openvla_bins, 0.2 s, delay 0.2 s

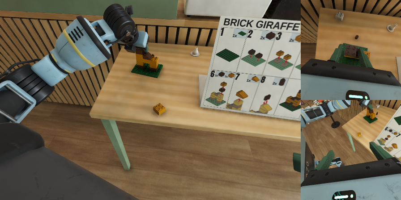R 204 33 183, -64 -2 77, 63 -59 51, 110. L -45 -221 625, 22 2 98, 95 24 -21, 48. Base. Camera 436, 0 -65 -76

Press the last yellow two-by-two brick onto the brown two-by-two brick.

128 128 128 128 128 128 255 127 125 112 128 129 129 112 128 128 128
